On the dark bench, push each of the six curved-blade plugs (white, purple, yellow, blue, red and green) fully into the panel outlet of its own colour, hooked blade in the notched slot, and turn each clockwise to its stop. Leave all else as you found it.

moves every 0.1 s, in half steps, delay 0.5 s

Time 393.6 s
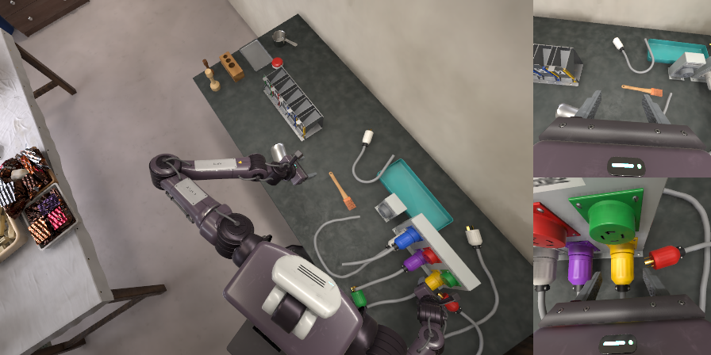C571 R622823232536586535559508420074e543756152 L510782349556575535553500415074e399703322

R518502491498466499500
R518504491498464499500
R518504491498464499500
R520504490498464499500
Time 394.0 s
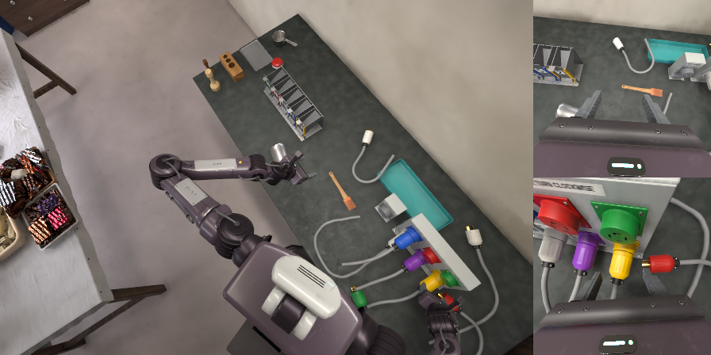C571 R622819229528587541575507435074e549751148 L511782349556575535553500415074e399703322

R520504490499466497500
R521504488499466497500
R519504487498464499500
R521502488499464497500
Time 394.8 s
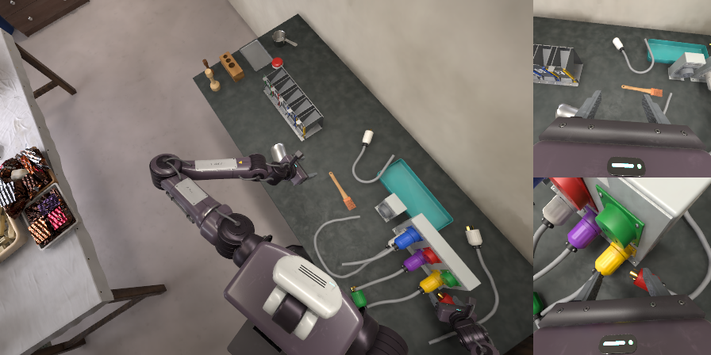C571 R632821225503588548599504486074e571744148 L511782349556575535553500415074e399703322

R516502489499464497500
R518500489499466497500e551472531
R516502489499466497500e551470536
R515502486499466497500e546474538
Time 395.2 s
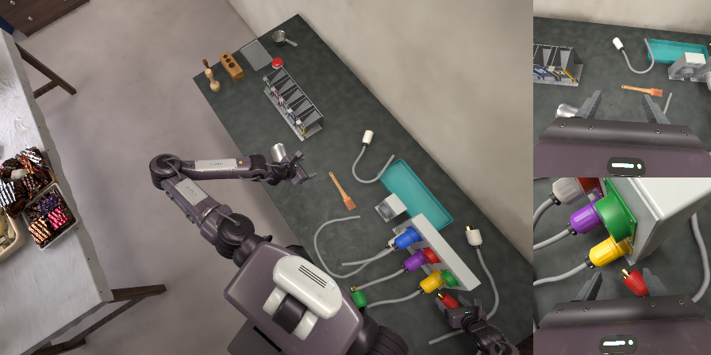C571 R637823222491588546599503513074e583739151 L511782349556575536553500415074e399703322

R514504488499466497500e540484545
R514506488499466497500e534494549
R512510489499468497500e529500552
R507518492501474498500e524506550
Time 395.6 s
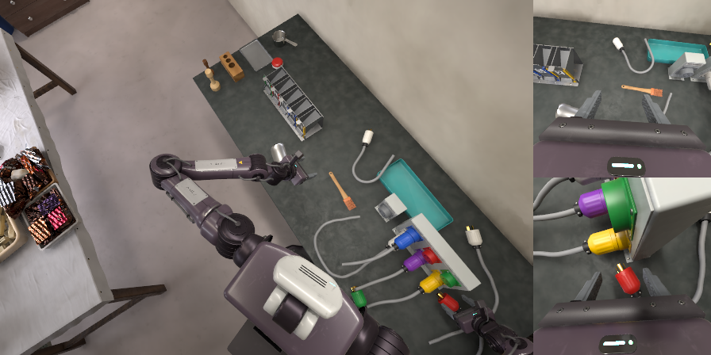C571 R641824220481589541592502540074e594733157 L511782349556575536553500415074e399703321

R504524495501478498500e519510551
R499526497498486499500e513510542
R498524499498492499500e510508533
R496516499e506506521
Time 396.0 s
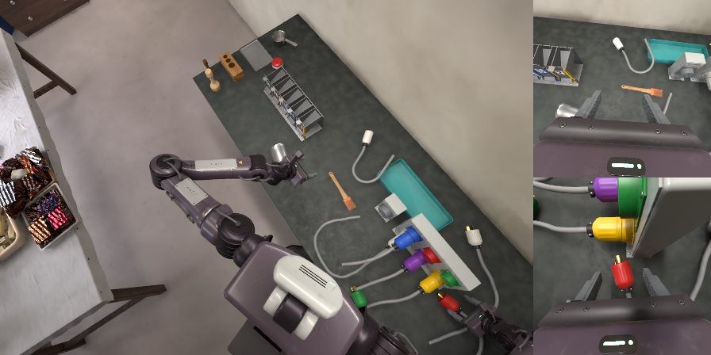C571 R645825217472590535578501562074e603729166 L511782349556575536553500415074e399703321

hold
hold
R496498499
hold
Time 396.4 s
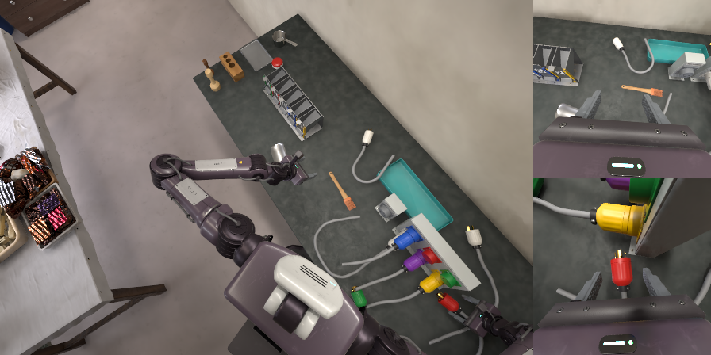C571 R646831216468590530569500573074e607731176 L511782349556575535553500415074e399703321

hold
hold
R496498501
hold
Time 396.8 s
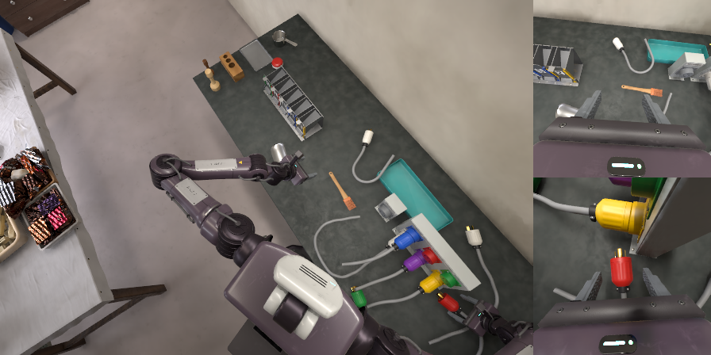C571 R646832216468590530568500573074e608731178 L511782349556575536553500415074e399703321

hold
R487512506
R479528512
R479540514
R482544511
R487542508
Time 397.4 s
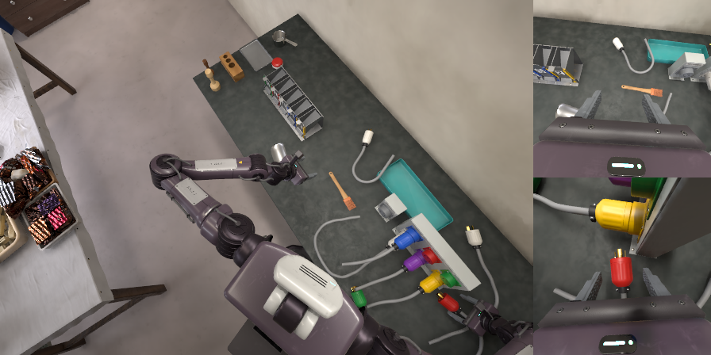C571 R646832216468590530568500573074e608731178 L511782349556575535553500415074e399703321

R495536503
R498528499
R498518499
R498508499
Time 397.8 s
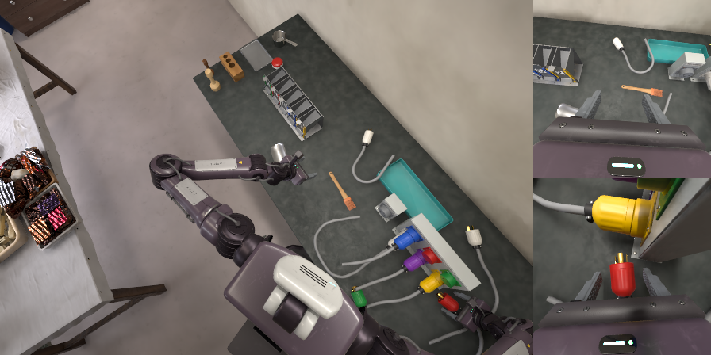C571 R643839219467590530568500573074e607734180 L511782349556575536553500415074e399703321

hold
R496498499
R496498499501498498460
R496498499500498500460
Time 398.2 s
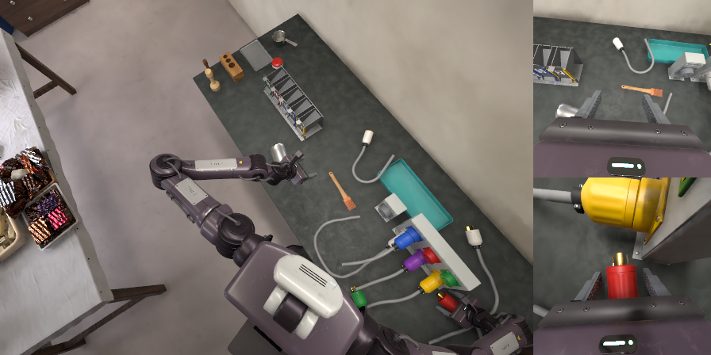C571 R642847220467590530568500573074e606739188 L511782349556575535553500415074e399703321

R496498499500500500460
hold
hold
R496496499500500500460
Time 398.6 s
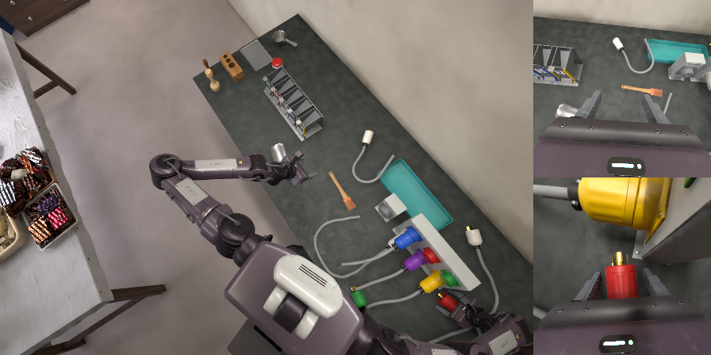C571 R642848220468590530568500573074e606740190 L511782349556575535553500415074e399703321

R498496499500500500460
R498496499500500500490
R496496501500500500490
R496498499500500500490
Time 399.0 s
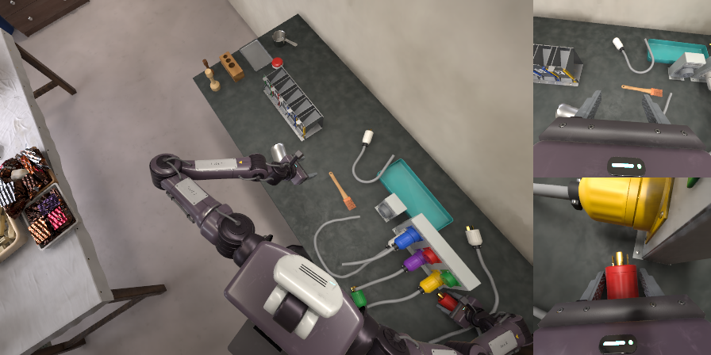C571 R642848220468590530568500574054e606740190 L511782349556575535553500415074e399703321

hold
hold
hold
hold
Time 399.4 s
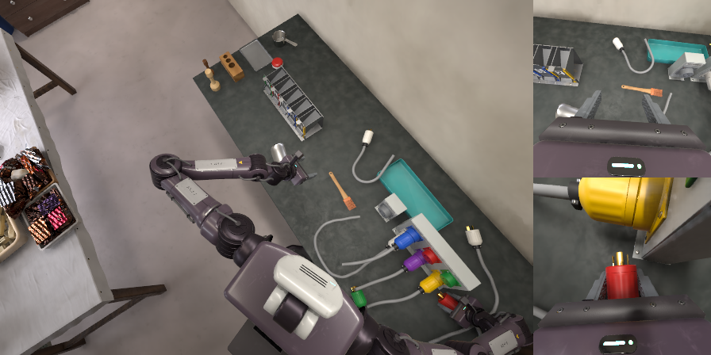C571 R642848220468590530568500574049e606740190 L511782349556575535553500415074e399703321

R496482499
R496464499500502500500
R498444499500504500500
R496428499500504500500
R494410498500506500500
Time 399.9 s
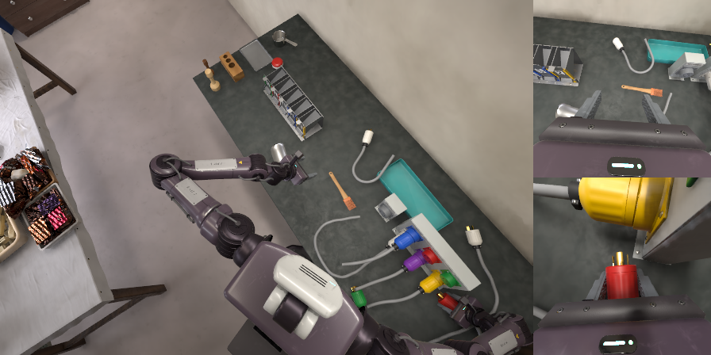C571 R642848220467590530568500574049e606740191 L511782349556575536553500415074e399703321

R488402498500510500500
R475412498501518498500e496408423
R460428500501526498500e502370435
R445448501502530501500
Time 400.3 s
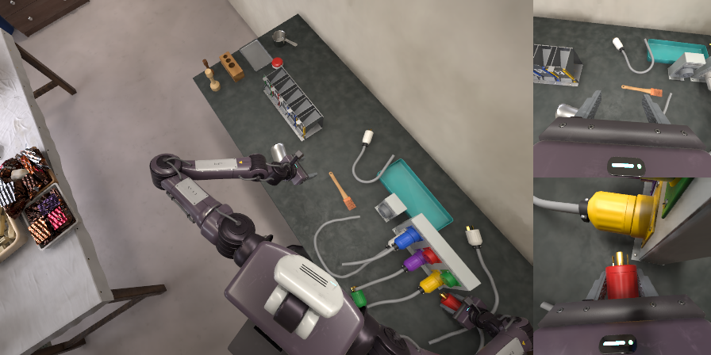C571 R642840220468590530569500572049e606736181 L511782349556575535553500415074e399703321

R434468502501534503500
R434480502501534503500
R441486502501536503500
R444488503501536503500
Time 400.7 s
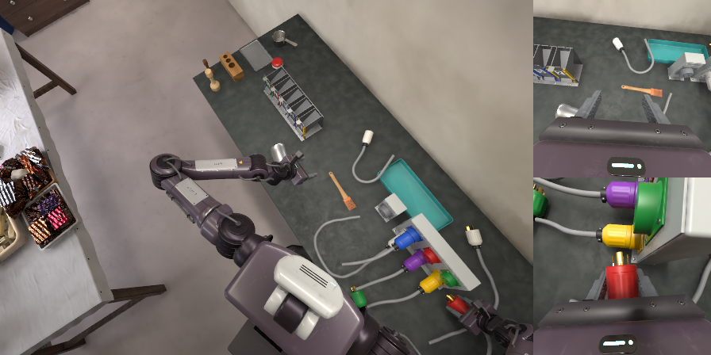C571 R639821219473590533577500564049e605721164 L511782349556575535553500415074e399702321

R448488504500536500500
R449488507500536500500
R452488512500534500500
R453488514500534500500
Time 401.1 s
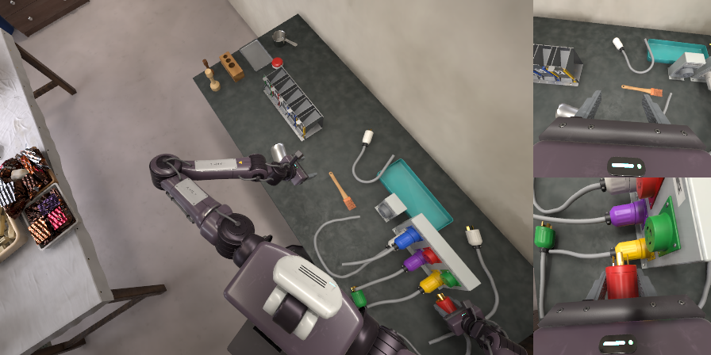C571 R626815220480590539590501543049e606691161 L511782349556575535553500415074e399703321

R456488517500534500500
R456488517499534502500
R458488518499534502500
R462488519500536500500
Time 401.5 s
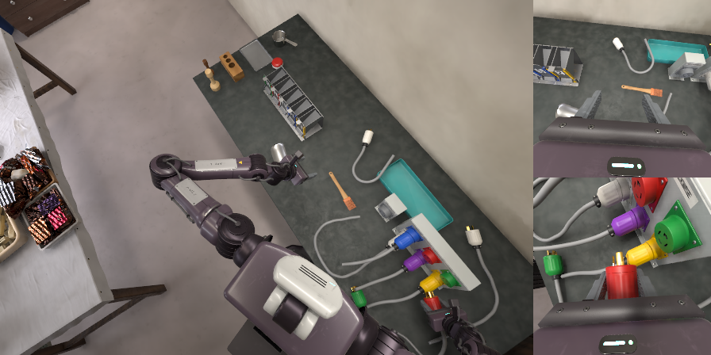C571 R615812222491590543599502517049e605682161 L511782349556575536553500415074e399703321

R463488522502536501500
R466490520499534502500
R470490522499534502500
R475488524500534500500
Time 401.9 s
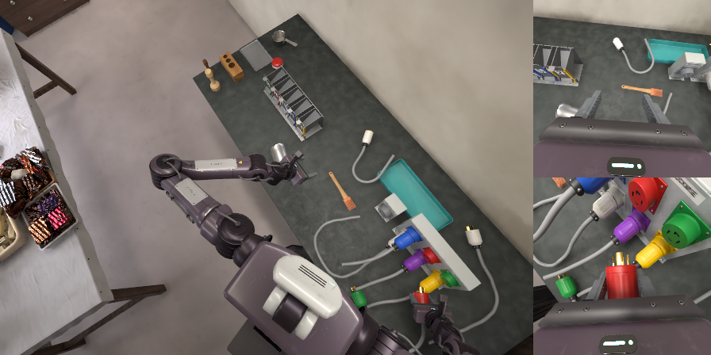C571 R605810226502590544600502490049e604680161 L511782349556575535553500415074e399703321

R479490525500534500500
R483490526499534502500
R489490528499534502500
R496492530500534500500
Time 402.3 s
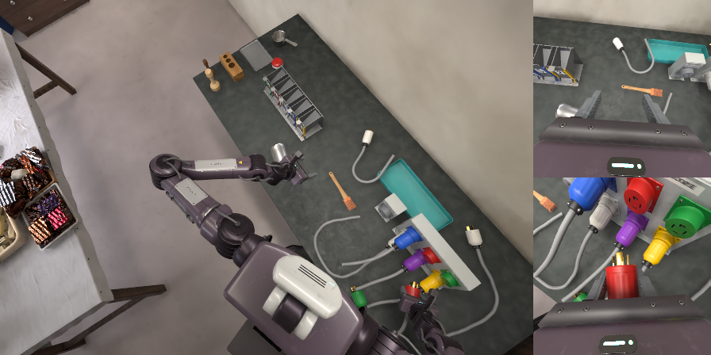C571 R598808231514590542593503464049e604683160 L511782349556575535553500415074e399703321

R500496532502534501500
R508502532502534501500
R515510532500532500500
R525524532500524500500
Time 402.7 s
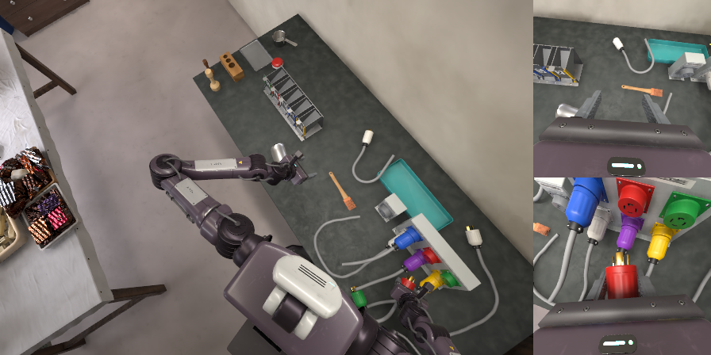C571 R594806237523590537580503440049e604690159 L511782349556575535553500415074e399703321

R533536528500516500500
R535534522499508502500
R534522519499504502500
R529508516
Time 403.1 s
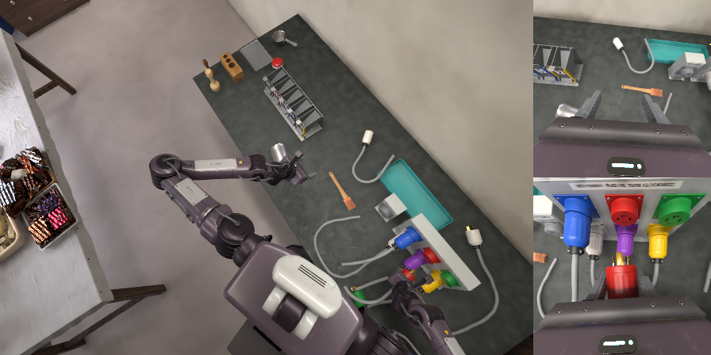C571 R596806244532590530562504422049e605705159 L511782349556575535553500415074e399703321

R521500513
R511498506
hold
hold
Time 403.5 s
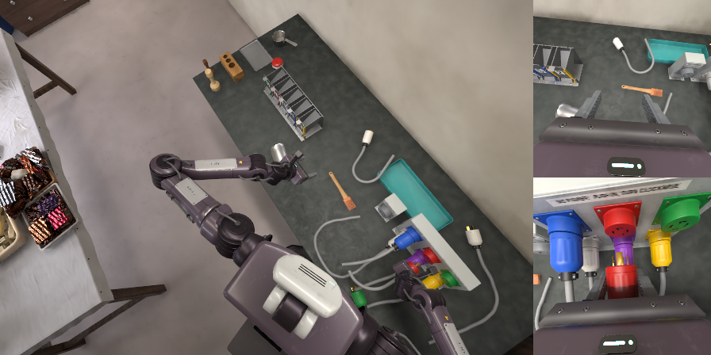C571 R603813251535590526553504415049e605719162 L511782349556575535553500415074e399703321

hold
hold
hold
R499500497
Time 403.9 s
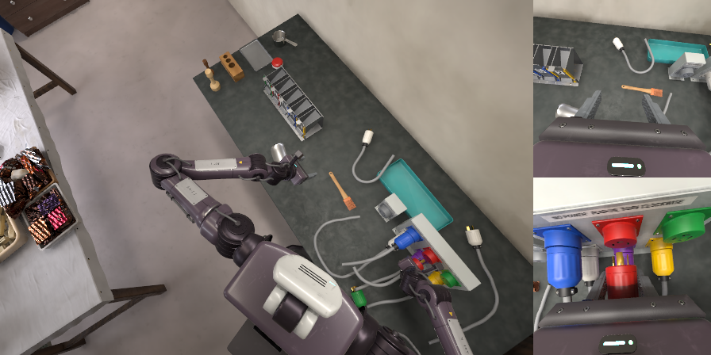C571 R607814253535590526553504415049e605722164 L511782349556575535553500415074e399703321

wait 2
R508498501
R517498506
R515498507
R507498504
R506498502
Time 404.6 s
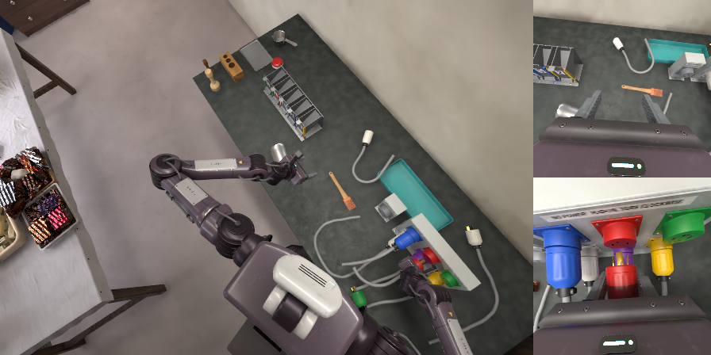C571 R607814253535590526553504415049e605722164 L511782349556575535553500415074e399703321

R504498501
R504498501
R506498502
hold
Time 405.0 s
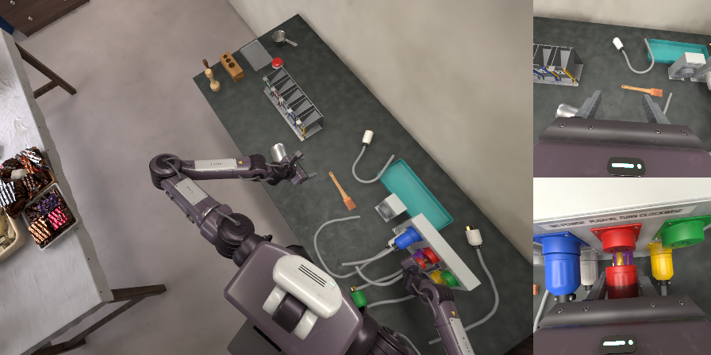C571 R610814254535590526553504415049e605723165 L511782349556575535553500415074e399703321

hold
hold
hold
R506500502
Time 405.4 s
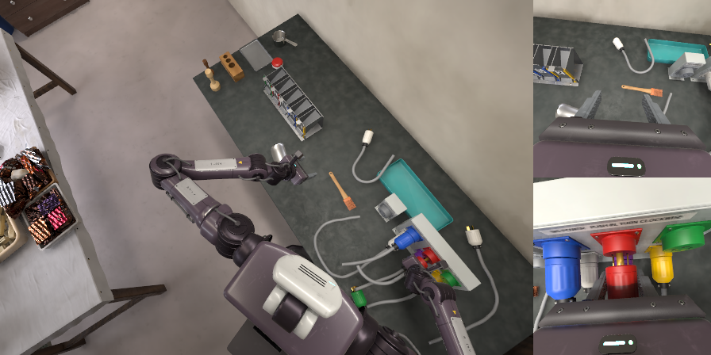C571 R611814255535590526553504415049e605723165 L511782349556575535553500415074e399703321

R513498506
R516496509501502498500
R518496510
R523492512503502499500
R527492513
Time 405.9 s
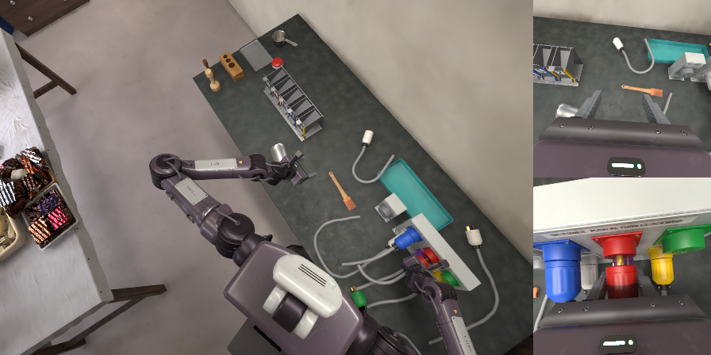C571 R612814255535590526553504415049e605723165 L511782349556575535553500415074e399703321

R533490515
R534490518504504495500
R531490514
R524490510
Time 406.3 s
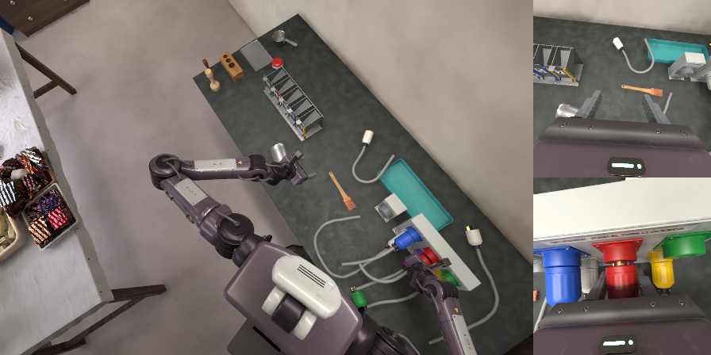C571 R614814257535590526553504415049e605725166 L510782349556575535553500415074e399703321

R513494504503502497500
R504498501504500499500
R500498500513500504500
R499498502522500511500
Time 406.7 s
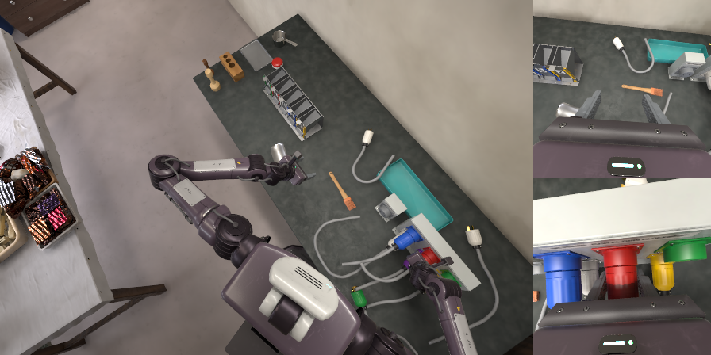C571 R615814257534590526553504415049e605726167 L510782349556575536553500415074e399703322

R499498504527502515500
R499498504529502516500
R499498504529502516500
R499498504529502516500
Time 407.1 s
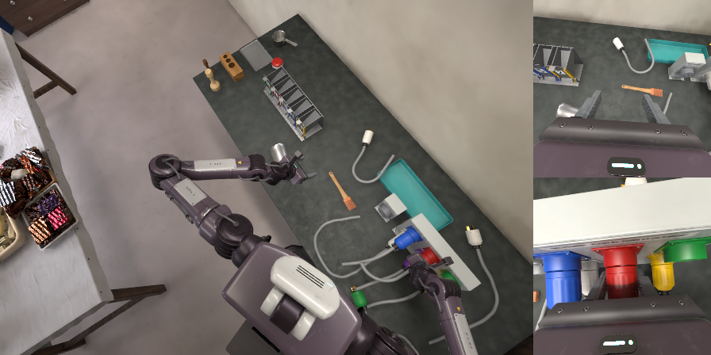C571 R615814258534590526553504415049e605726167 L510782349556575535553500415074e400703322

R499498504528502518500
R499496504526500517500
R496498499518500510500
R495496496
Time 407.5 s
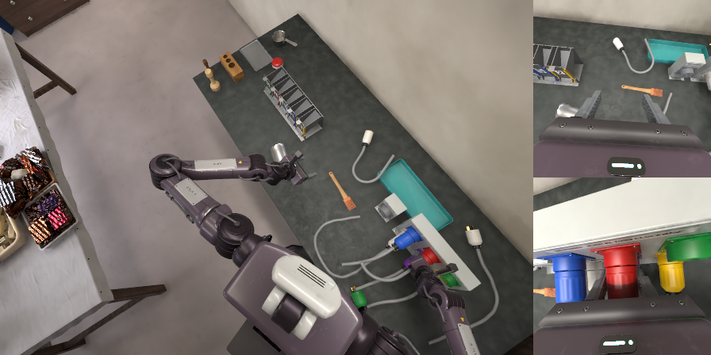C571 R615814258526588540552522417049e605717162 L511782349556575536553500415074e399703322

R493496496
hold
hold
hold
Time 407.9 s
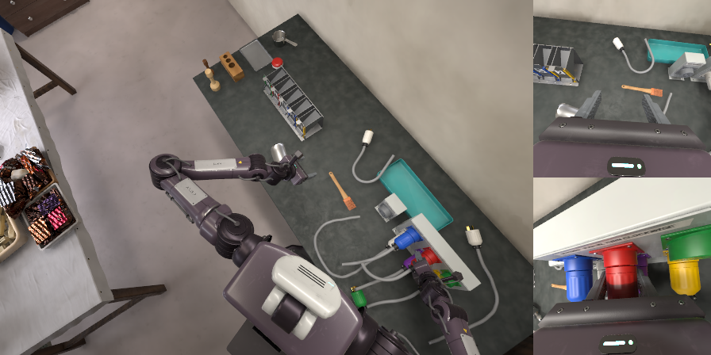C571 R614814259517582555548541423049e605711160 L510782349556575535553500415074e399703322

R493498496507500504525
hold
hold
hold
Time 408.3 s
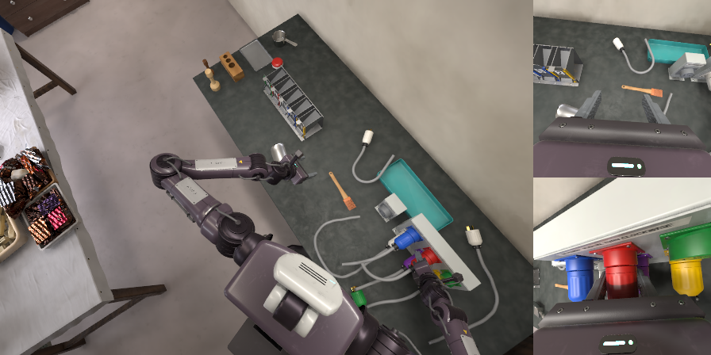C571 R614814259517581556548543423049e605710159 L511782349556575535553500415074e399703321

hold
hold
hold
hold
R500498500
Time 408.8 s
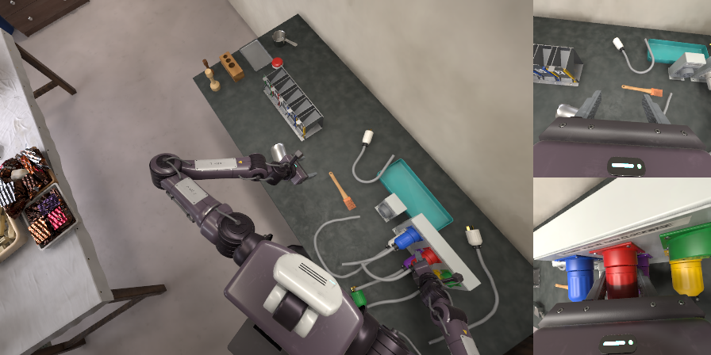C571 R614814259517581556548543423049e605710159 L511782349556575535553500415074e399703321

R497486491500500500500
R494472479
R489460469501498498500
R487448462499496497500
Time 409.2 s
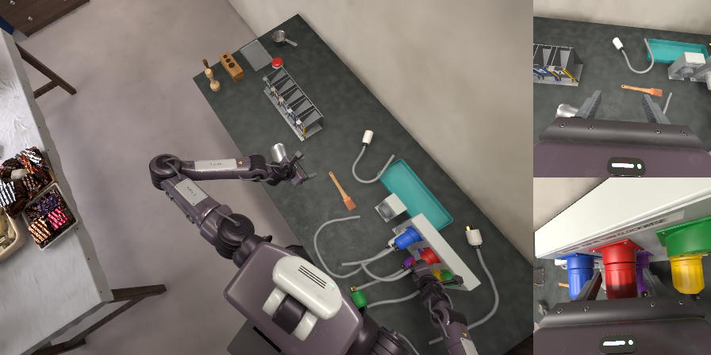C571 R614814258515580558547546425074e605710159 L511782349556575535553500415074e399703321

R487434464498490493500
R483428475496484488500
R485444501495478484500
R491466528494474479500
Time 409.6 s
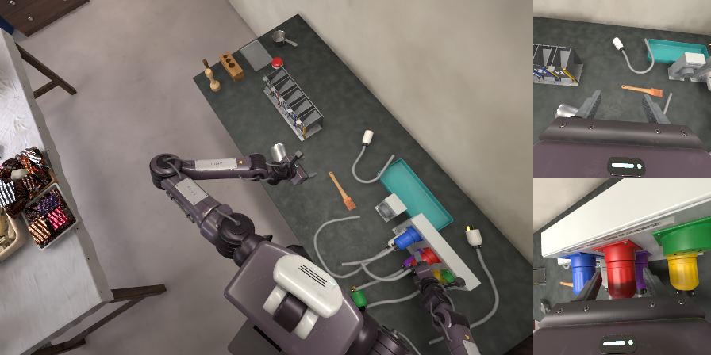C571 R613810256515580558547546425074e605705159 L511782349556575535553500415074e399703321

R493476542495472477500
R491474547497472476500
R490472549497472476500
R490472549497472476500
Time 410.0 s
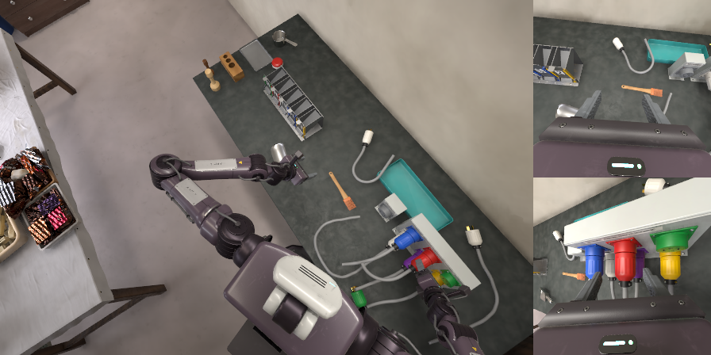C571 R610796250516580557557540428074e604684160 L511782349556575536553500415074e399703321

R490472549497474476500
R491474547499474477500
R491476539501476479500
R494480532501480479500
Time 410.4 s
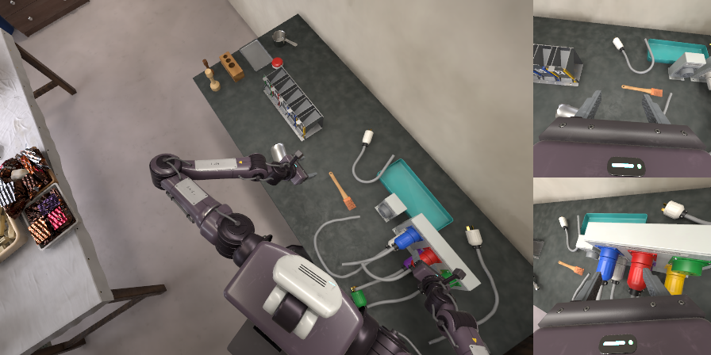C571 R608790260517579558577526442074e604686160 L511782349556575535553500415074e399703321

R495486522501484484500
R496492511501488490500
hold
R498498499501498498500
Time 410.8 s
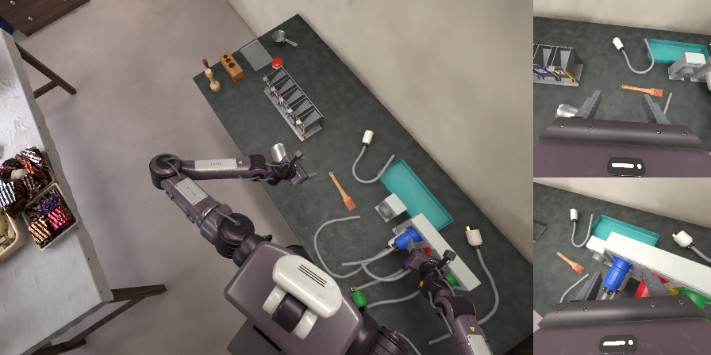C571 R607785271519577561590510459074e606698159 L511782349556575535553500415074e399703321

hold
hold
B499501500
B492504500
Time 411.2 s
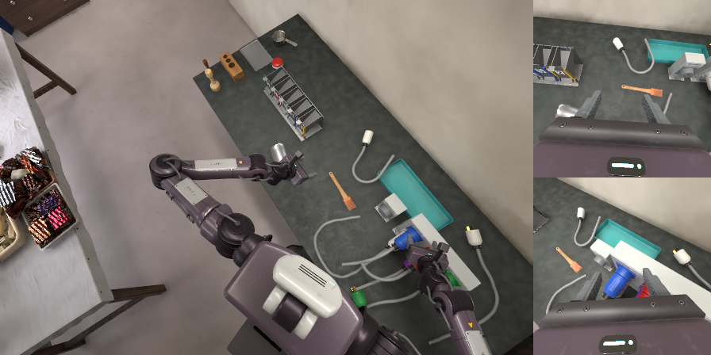C571 R606782275520575563595500469074e606704160 L511782349556575535553500415074e399703321

B478510500
B465517500
B456521499
B454522499
R496498499 B457520500
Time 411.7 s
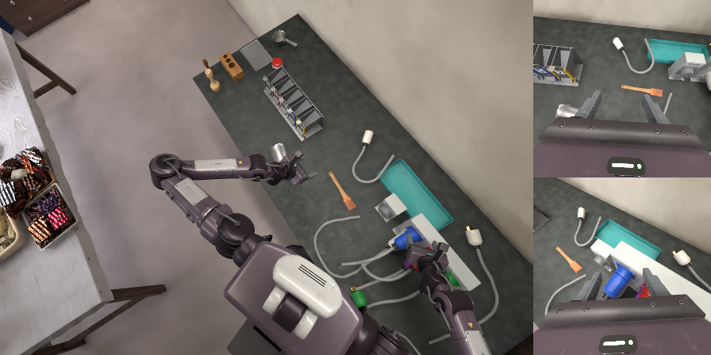C571 R606782275520575563595500470074e606704160 L511782349556575535553500415074e399703321

B468515500
B483508500
hold
hold
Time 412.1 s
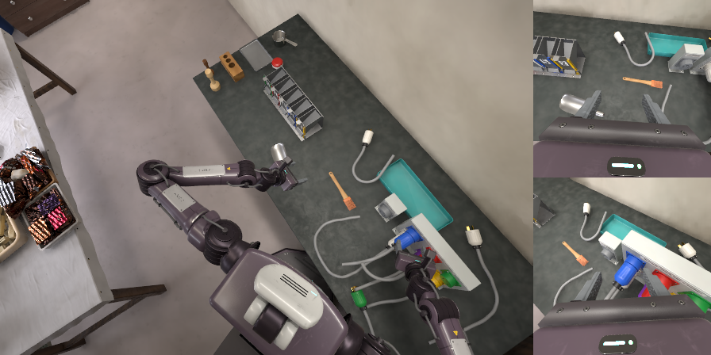C571 R593782268520575563595500469074e592702153 L498782342556575535553500415074e385702314

hold
hold
hold
hold
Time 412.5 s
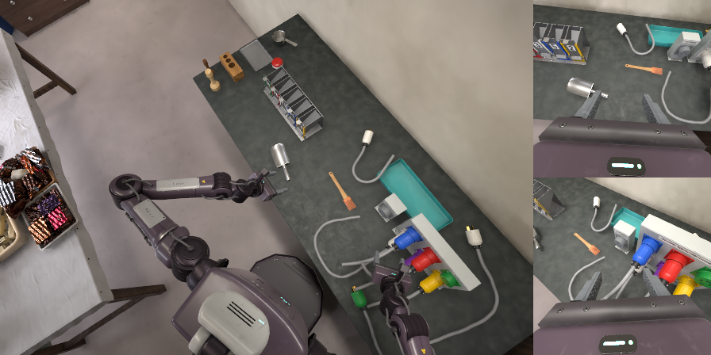C571 R576781260521574564595500469074e578705146 L481781334557574536553500415074e372703308

hold
hold
hold
hold
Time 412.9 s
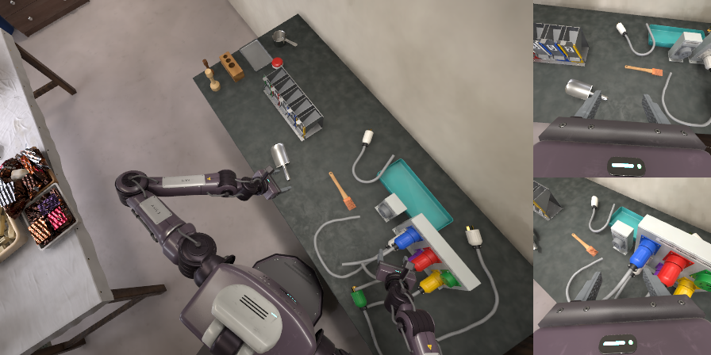C571 R580783262520575563595501469074e579704146 L485782336556575535553500415074e372703308

R492496487498494499500
R484496472496486501500
R473500453493476502500
R466508436491470501500
